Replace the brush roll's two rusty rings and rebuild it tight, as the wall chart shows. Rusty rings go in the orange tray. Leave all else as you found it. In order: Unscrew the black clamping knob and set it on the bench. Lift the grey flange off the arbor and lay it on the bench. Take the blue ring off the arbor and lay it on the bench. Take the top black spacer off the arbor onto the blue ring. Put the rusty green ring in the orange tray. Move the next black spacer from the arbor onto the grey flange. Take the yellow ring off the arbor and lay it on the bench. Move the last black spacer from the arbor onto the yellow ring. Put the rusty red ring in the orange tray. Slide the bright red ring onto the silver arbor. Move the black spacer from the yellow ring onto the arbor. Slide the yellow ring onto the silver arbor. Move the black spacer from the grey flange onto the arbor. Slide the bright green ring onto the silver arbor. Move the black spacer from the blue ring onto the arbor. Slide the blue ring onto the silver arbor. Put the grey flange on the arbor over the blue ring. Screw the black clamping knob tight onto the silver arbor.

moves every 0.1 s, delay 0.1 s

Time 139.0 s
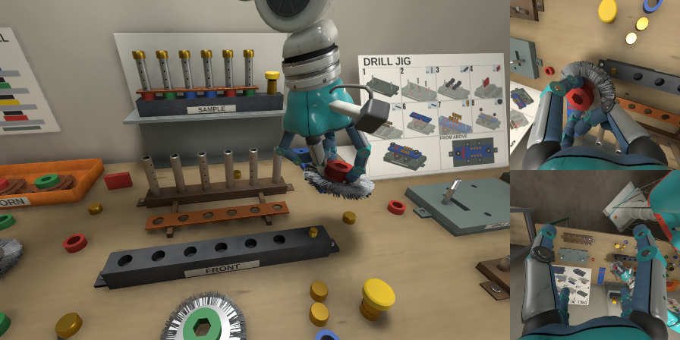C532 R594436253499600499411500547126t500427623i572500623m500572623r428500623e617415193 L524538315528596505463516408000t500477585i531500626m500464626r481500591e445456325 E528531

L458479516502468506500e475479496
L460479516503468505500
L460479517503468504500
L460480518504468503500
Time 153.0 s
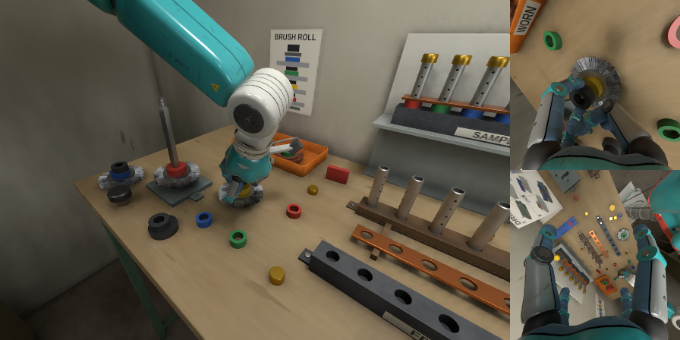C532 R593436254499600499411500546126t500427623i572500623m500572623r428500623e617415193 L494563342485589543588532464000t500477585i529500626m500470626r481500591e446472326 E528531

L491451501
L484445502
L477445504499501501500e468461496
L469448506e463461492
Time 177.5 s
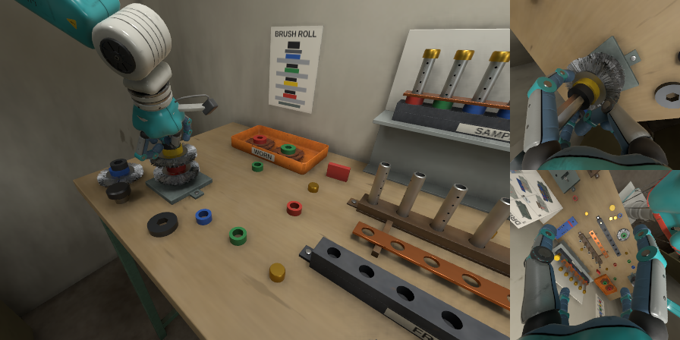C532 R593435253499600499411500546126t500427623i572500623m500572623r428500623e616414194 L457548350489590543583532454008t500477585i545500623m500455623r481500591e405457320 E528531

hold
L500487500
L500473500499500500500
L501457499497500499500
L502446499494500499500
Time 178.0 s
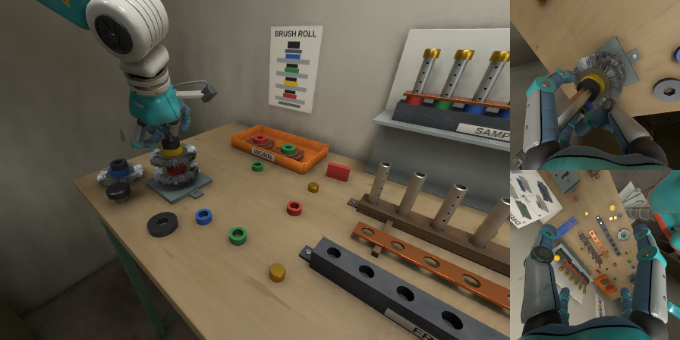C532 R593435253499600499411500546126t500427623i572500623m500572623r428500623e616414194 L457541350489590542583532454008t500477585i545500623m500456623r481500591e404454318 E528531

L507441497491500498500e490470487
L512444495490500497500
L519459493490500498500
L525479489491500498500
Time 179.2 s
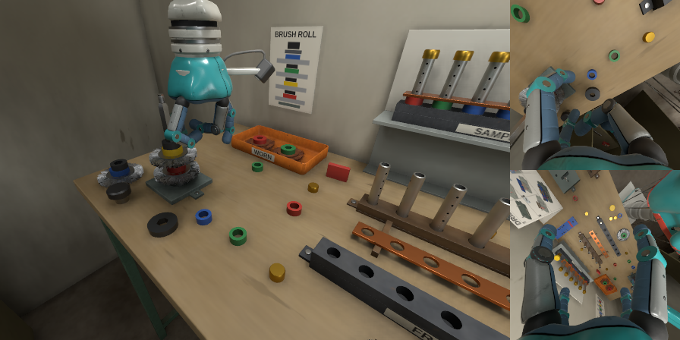C532 R593435253499600499411500546126t500427623i572500623m500572623r428500623e616414194 L483537323500600501585501447008t500477585i545500623m500455623r481500591e418450323 E528531

L500514497
hold
hold
hold
hold
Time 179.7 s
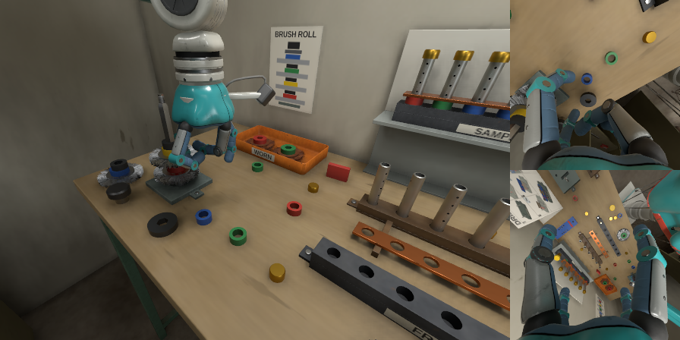C532 R593435253499600499411500546126t500427623i572500623m500572623r428500623e616414194 L483542322500600499585499447008t500477585i545500623m500455623r481500591e420455324 E528531

Lt500507513i504500501m500496501r497500510
Lt500534536i513500502m500487502r483500526
Lt500571541i522500501m500478501r461500532
Lt500585525i524500499m500476499r452500523
Lt500560507r464500509
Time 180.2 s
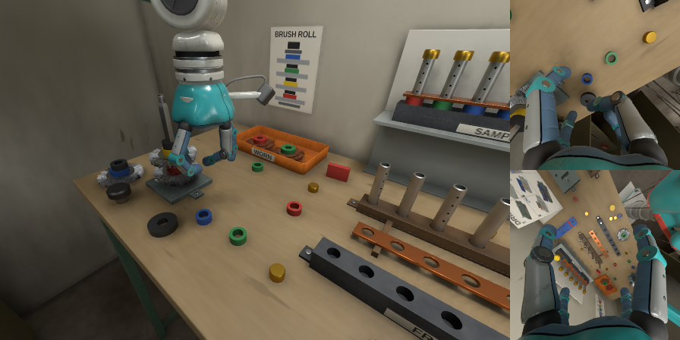C532 R593435253499600499411500546126t500427623i572500623m500572623r428500623e616414194 L483542322500600499585499447048t500506619i556500625m500444625r466500615e420455324 E528531

Lt500535494r479500499
hold
hold
L500497500t500502499i500500499m500501500r500500499
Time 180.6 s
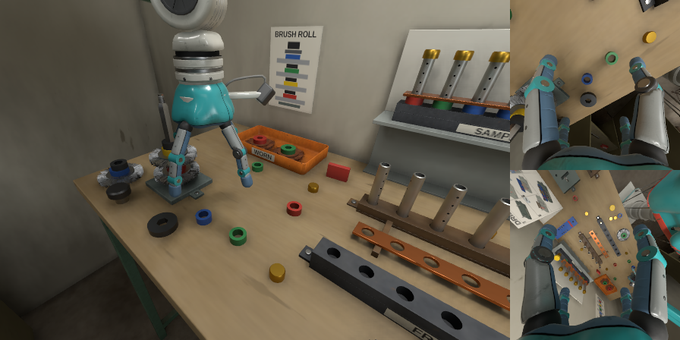C532 R593435253499600499411500546126t500427623i572500623m500572623r428500623e616414194 L483542322500600499585499447126t500570624i572500624m500428623r429500624e420455324 E528531

L500490499t500489500i491500500m500509500r509500500
L501482498t500486500i489500500m500512500r512500500
L507481490500502500500i489500500m500511500r512500500
L515486480500503500500t500493499i490500499m500510499r511500499
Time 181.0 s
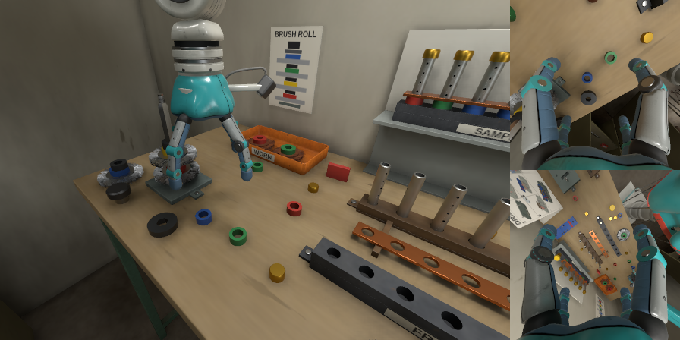C532 R593435253499600499411500546126t500427623i572500623m500572623r428500623e616414194 L483538322500600499585499447114t500563624i565500624m500436624r435500623e419453323 E528531

L525495470500505500500t500495500i490500500m500510500r511500500e529496504
L531504462500507500500t500496500i489500500m500511500r512500500
L535510458500509500500t500495500i488500500m500512500r513500500
L535513457500510500500t500494500i489500500m500511500r512500500
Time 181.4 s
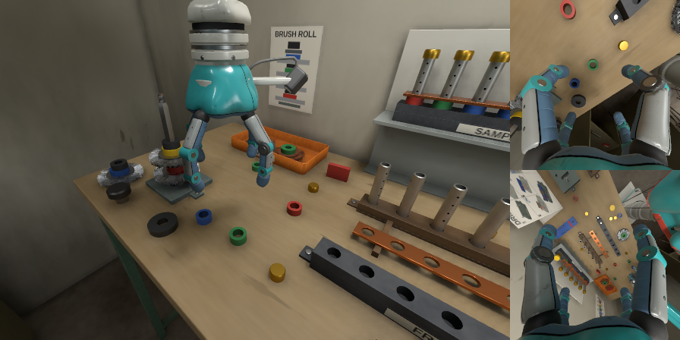C532 R593435253499600499411500546126t500427623i572500623m500572623r428500623e616414194 L493536311500600499581499441094t500555623i553500623m500447623r449500623e430451325 E528531

L535513457500511500500t500492500i489500500m500511500r512500500
L535513457500511500500t500492500i488500500m500512500r511500500e555513493
L536514457501511500500t500492500i489500500m500510500r505500500e557513488
L536514457501511500500t500491500i495500500m500505500r505500500
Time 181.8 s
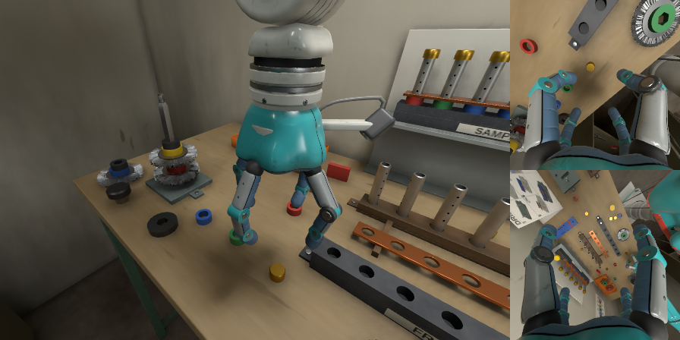C532 R593434253499600499411500546126t500427623i572500623m500572623r428500623e616414194 L509542292500600499570500429073t500547623i540500623m500460624r462500623e453457324 E528531

L536514457500511499500t500488500i496500500m500504500
L534516458500510499500t500492498i487500496m500514496r514500496
L531518462500508500500t500498500i498500500m500502500r501500500
L526519467500507500500t500494499i492500498m500508498r508500498
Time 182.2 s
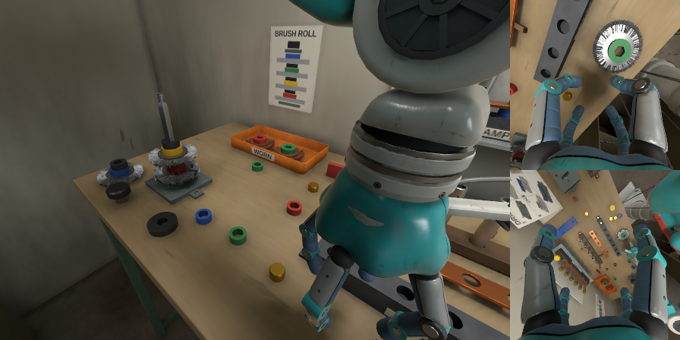C532 R593434253499600499411500546126t500427623i572500623m500572623r428500623e616414194 L525549274500600500558500419053t500535623i532500623m500468623r468500623e475464316 E528531

L518519478500505499500t500498501i505500501m500494501r495500502
L509517488i504500501r496500501
L503509495
hold
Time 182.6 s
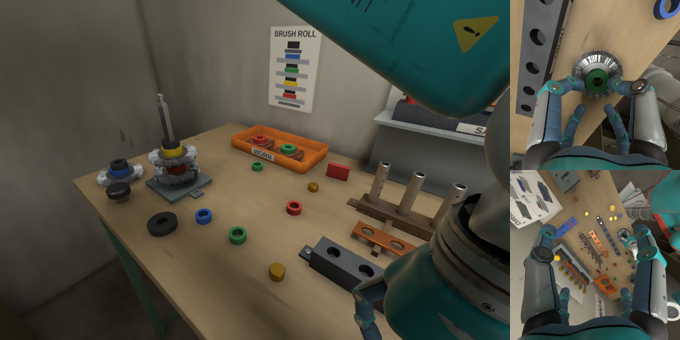C532 R593434253499600499411500546126t500427623i572500623m500572623r428500623e616414194 L533557264500600500552500415049t500532623i530500623m500470622r470500623e486472308 E528531

L500499500
hold
hold
hold
L501505498500501500500
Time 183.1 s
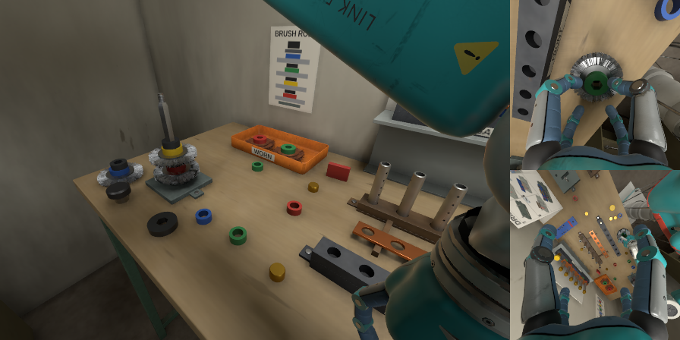C532 R593434253499600499411500546126t500427623i572500623m500572623r428500623e616414194 L533558264500600500552500415052t500532623i532500623m500467623r468500623e486473308 E528531

L503512497
L503515497500501500500
L501514498
L500511499
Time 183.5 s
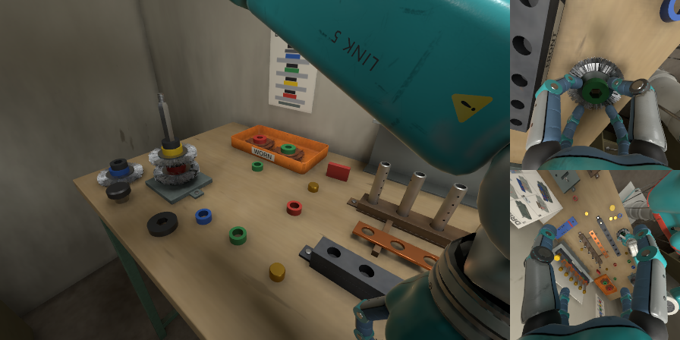C532 R593434253499600499411500546126t500427623i572500623m500572623r428500623e616414194 L534564263500600500551500414052t500532623i532500623m500467623r468500623e487476306 E528531

L500507499
L500503499
hold
hold
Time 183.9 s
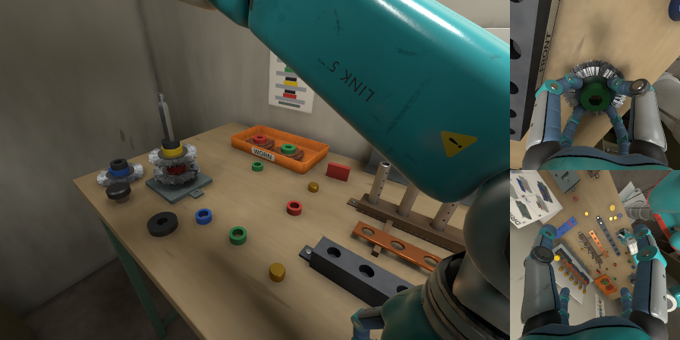C532 R593434253499600499411500546126t500427623i572500623m500572623r428500623e616414194 L534567263500600500551500414052t500532623i532500623m500467623r468500623e488479306 E528531

L499499500
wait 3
Lt500495500i495500500m500504500r505500500
hold
L499500499t500495500i495500500m500504500
Lt500499500i499500500m500504500r505500500
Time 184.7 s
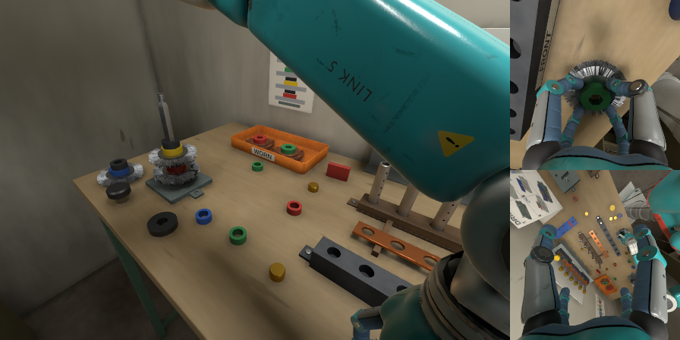C532 R593434253499600499411500546126t500427623i572500623m500572623r428500623e616414194 L534567263500600500551500414047t500530623i531500623m500469623r470500623e488478306 E528531

Lm500499500r505500500
hold
Lt500495498i493500498m500506498r505500498
Lt500491497i488500496m500511497r509500496
L500496500t500491497i486500496m500512497r510500496
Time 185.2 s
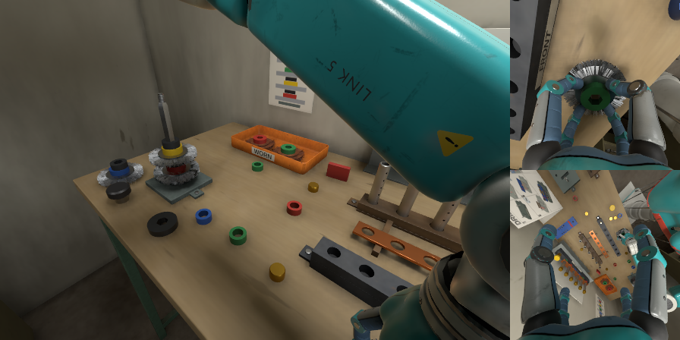C532 R593434253499600499411500546126t500427623i572500623m500572623r428500623e616414194 L534566263500600500551500414045t500529623i531500624m500470623r474500623e488478306 E528531

L499489500i485500495m500509497r512500495
L496479504500498500500t500492497i483500494m500509497r513500495
L489471511500495500500i482500493m500510496r515500494
L480467522500490500500t500491497i481500493m500511496r516500494
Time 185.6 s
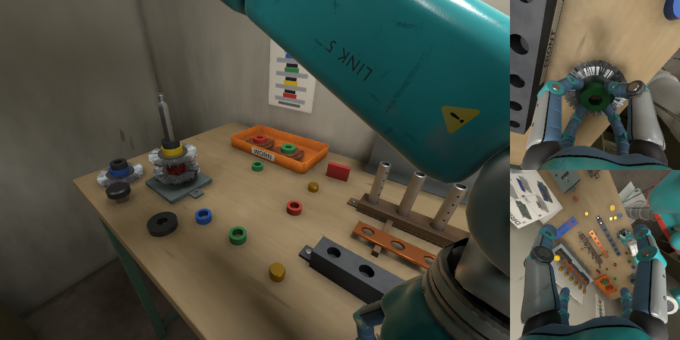C532 R593434253499600499411500546126t500427623i572500623m500572623r428500623e616414194 L534563264500600500552500414037t500526622i530500623m500475622r475500622e487476307 E528531

L472467533500486500500t500490496i479500492m500512495r517500493e466470525
L466470539500483501500t500489496i478500491m500513495r518500493
L464472541500480501500t500488495i476500490m500515494r519500492
L464474541500478500500i475500489m500516493r520500491
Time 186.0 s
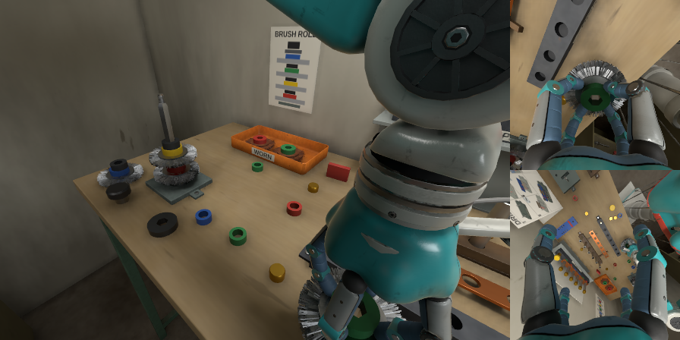C532 R593435253499600499411500546126t500427623i572500623m500572623r428500623e616414194 L523550277500600500567500426036t500525622i530500623m500476621r475500622e473464317 E528531

L464474542501477500500
L463474542500476501500
L463474541500475501500
L464474542500474500500
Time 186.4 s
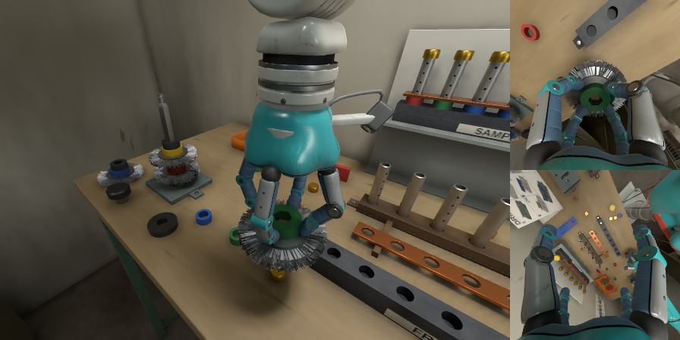C532 R593435253499600499411500546126t500427623i572500623m500572623r428500623e616414194 L507539295500600500588500453036t500525622i530500623m500476621r475500622e449455325 E528531

L464475542500474500500e447482496
L464475542500474501500e451482492
L465474542501474501500
L464474542501475500500
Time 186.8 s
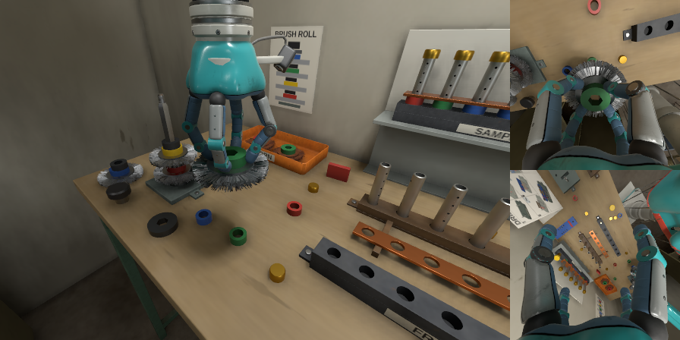C532 R593435253499600499411500546126t500427623i572500623m500572623r428500623e616414194 L491529314500600500599500490036t500525622i530500623m500476621r475500622e425448323 E528531

L464474542500476500500
L464474542500477500500
L465474542500478500500
L465476542500480500500e478493488
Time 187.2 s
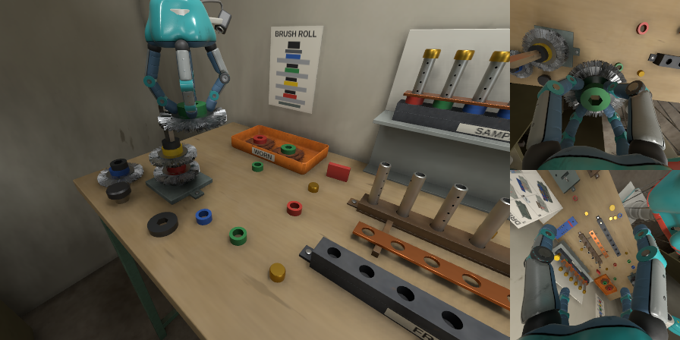C532 R593434253499600499411500546126t500427623i572500623m500572623r428500623e616414194 L475519332500600500596500526036t500525622i530500623m500476621r475500622e408444318 E528531

L465478541500483501500
L468484536501486501500
L475493529501490500500
L483500519500494500500
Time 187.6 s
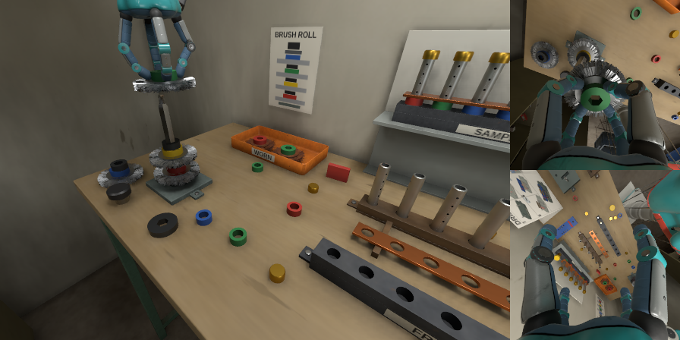C532 R593435253499600499411500546126t500427623i572500623m500572623r428500623e616415194 L460511349500600500586500551036t500525622i530500623m500476621r475500622e400442313 E528531

L492504509
L497504502
L500501500501500500500
hold
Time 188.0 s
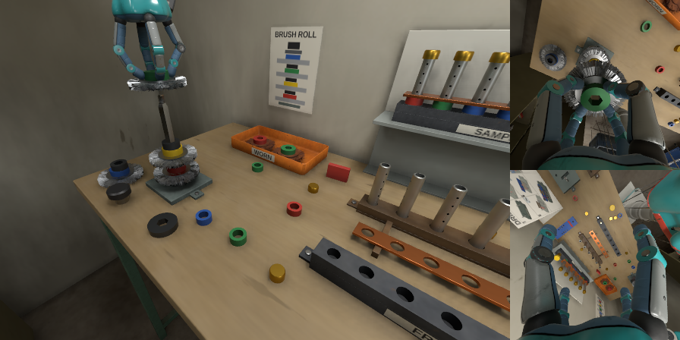C532 R593435253499600499411500546126t500427623i572500623m500572623r428500623e616415194 L455512355500600499583501555036t500525622i530500623m500476621r475500622e399444313 E528531

hold
L500504499500499500500
L500510499500498500500i475501489r519501492
L499513499
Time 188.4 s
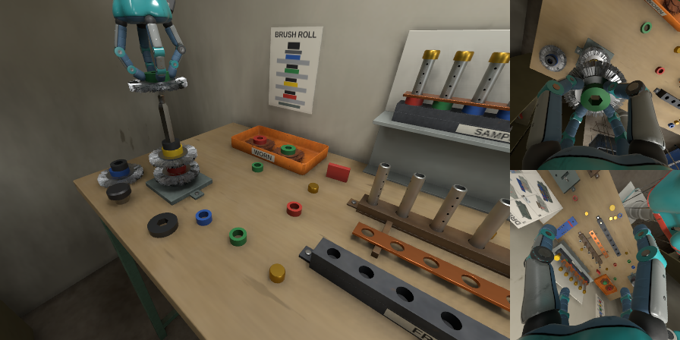C532 R593435253499600499411500546126t500427623i572500623m500572623r428500623e616415194 L455513355500600500583500556036t500525622i530500623m500476621r475500622e399444313 E528531

L499513499500499500500
L500513499
L500514498
L500517499
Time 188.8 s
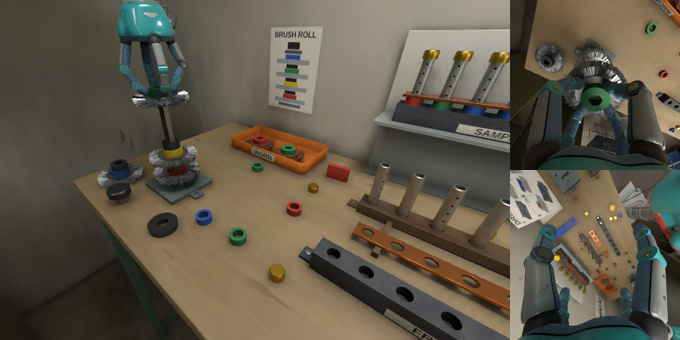C532 R593435253499600499411500546126t500427623i572500623m500572623r428500623e616415194 L455520355500600500582500557036t500525622i530500623m500476621r475500622e399447314 E528531

L500521498
L500525498e505509505
L500528499e506509505
L500524499
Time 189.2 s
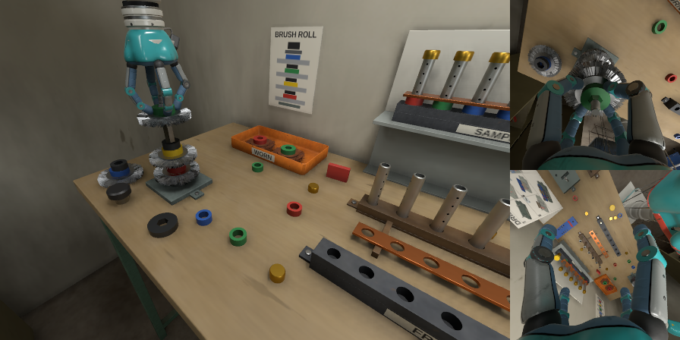C532 R593435253499600499411500546126t500427623i572500623m500572623r428500623e616415194 L455529355500600500582500557036t500525622i530500623m500476621r475500622e401450316 E528531

L500518498i474501488r519501492
L500513498i475501489r519501492
L500509499i474501488m501516493r519501492
L500504499i474501488m501516493r519501492
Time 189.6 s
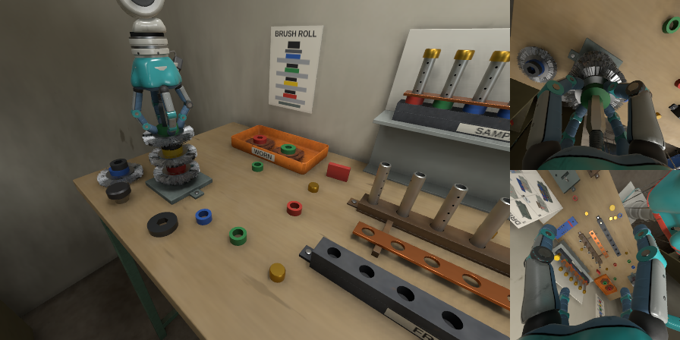C532 R593434253499600499411500546126t500427623i572500623m500572623r428500623e616414194 L455538355500600500582500557036t500525622i530500623m500476621r475500622e402453318 E528531

Li475501489r519501492
Li475501489m501516493r518501492
Li475501489m501516493r518501492
Lt500491497i481501493m501512496r514501495
Lt500497499i493500498m500504499r505500499
L500500499t500501500i501500500m500499500r499500500
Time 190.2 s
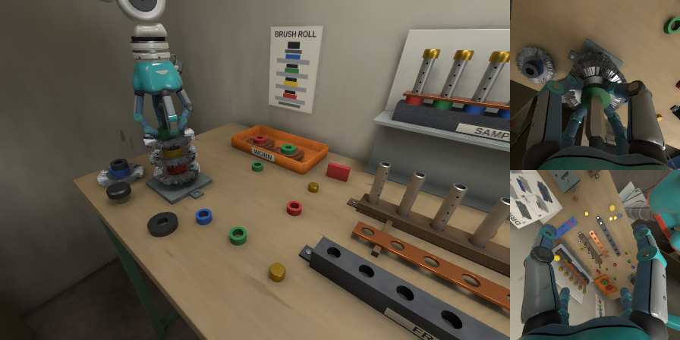C532 R593435253499600499411500546126t500427623i572500623m500572623r428500623e616414194 L455539355500600500582500557036t500525622i530500623m500476621r475500622e403453318 E528531

Lt500502500i502500500m500498500r498500500
Lt500502500i503500500m500498500r498500500
hold
L499498499t500501500
L499490499t500501500i503500501r499500500
L499478499
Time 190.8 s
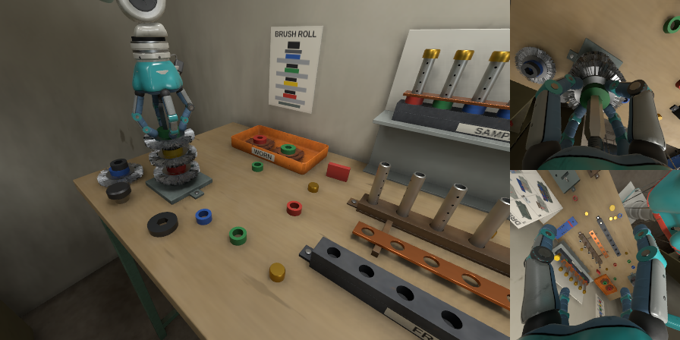C532 R593435253499600499411500546126t500427623i572500623m500572623r428500623e616414194 L455539355500600500582500557041t500528622i532500623m500473622r473500622e402453318 E528531

L500463499t500502500i499500500m500498500r497500500
L500454499i498500500m500497501
L498453500500499500500t500502501m500497501
L494459501500498500500i498500500
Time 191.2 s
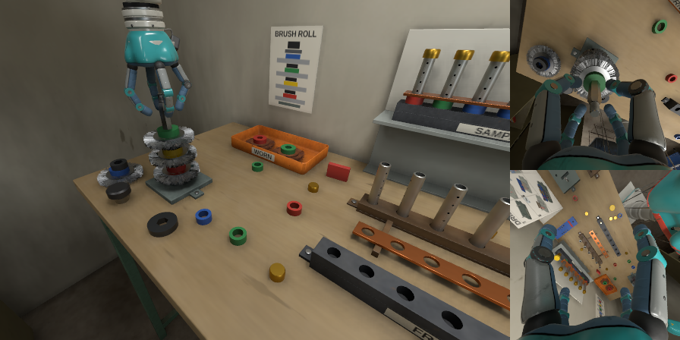C532 R593435253499600499411500546126t500427623i572500623m500572623r428500623e616414194 L455525355500600500582500557044t500529622i533500624m500472622r471500623e400448315 E528531

L484475503500496500500t500501501m500498501r499500501e490489491
L473492505500494500500
L463511507500491500500
L456525508500488500500
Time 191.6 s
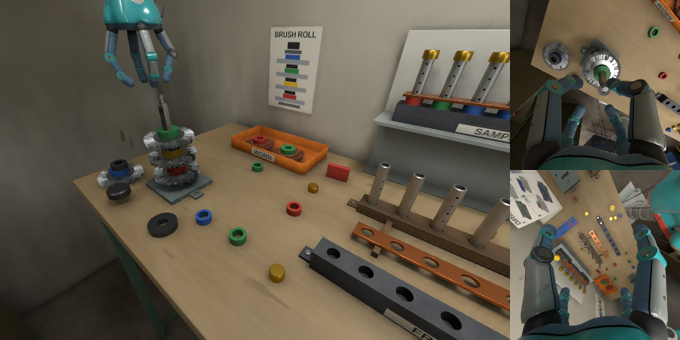C532 R593435253499600499411500546126t500427623i572500623m500572623r428500623e616415194 L449515356500600500579500562048t500531623i531500623m500469623r469500623e395444311 E528531

L454533509500485500500
L456537509500483500500
L461542508500483501500
L466545507500485501500
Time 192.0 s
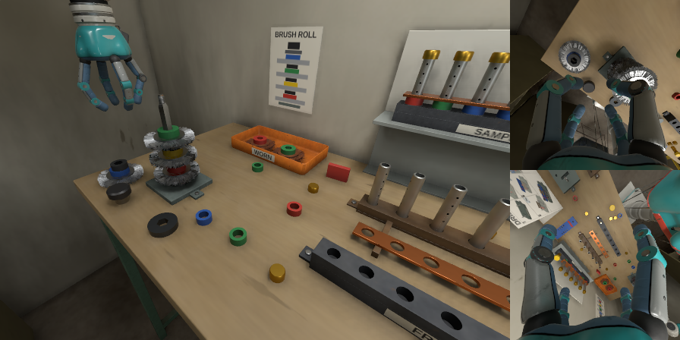C532 R593435253499600499411500546126t500427623i572500623m500572623r428500623e616415194 L430528360500600500564500577048t500531623i531500623m500469623r469500623e388449308 E528531

L474546505500487500500
L483544503501489500500e505515507
L491535501501493500500e507513508
L496524500500496500500e506510506
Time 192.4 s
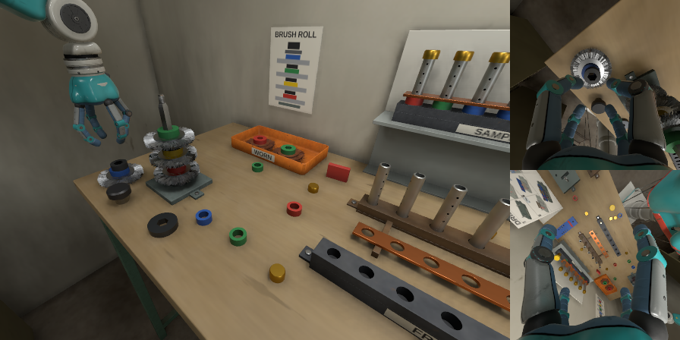C532 R593435253499600499411500546126t500427623i572500623m500572623r428500623e616415194 L419548362500600500547500588048t500531623i531500623m500469623r469500623e388456310 E528531

L499512499
hold
hold
hold
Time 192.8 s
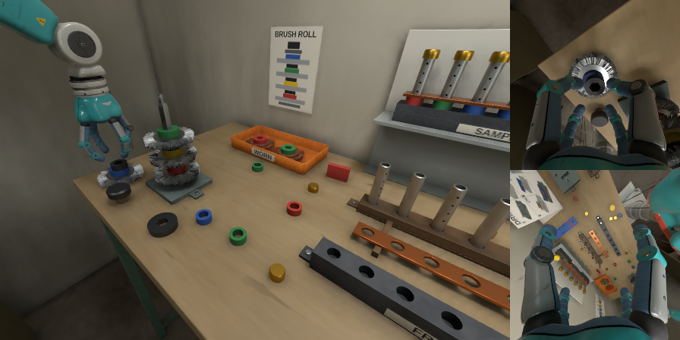C532 R593435253499600499411500546126t500427623i572500623m500572623r428500623e616414194 L418555362500600500544500590048t500531623i531500623m500469623r469500623e390459311 E528531

hold
L499505500t500499500i499500500m500501500r501500500
L499512500500499500500
L499515499
L499514499
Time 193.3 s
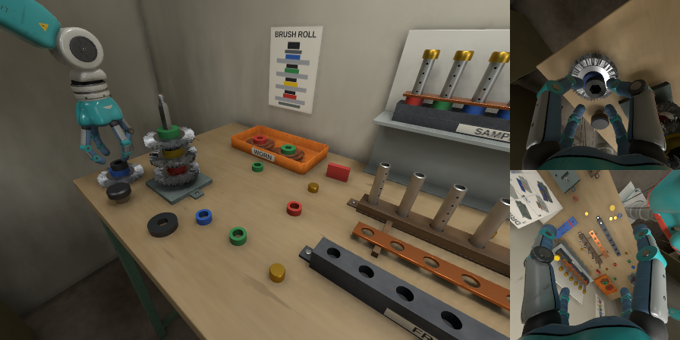C532 R593435253499600499411500546126t500427623i572500623m500572623r428500623e616414194 L418558362500600500544501590047t500530623i531500623m500469623r469500623e391460312 E528531

L500511499
L500507499
L500503499
hold
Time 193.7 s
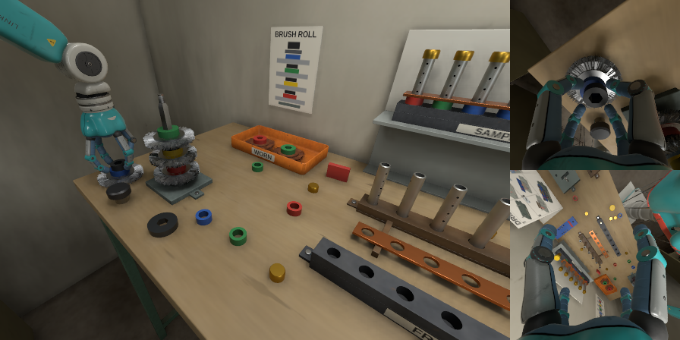C532 R593435253499600499411500546126t500427623i572500623m500572623r428500623e616414194 L418563362500600499543501590047t500530623i530500623m500470623r470500623e392463313 E528531

hold
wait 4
Lt500494500i494500500m500505500r506500500
L500498500
Lt500494500i494500500m500505500r506500500
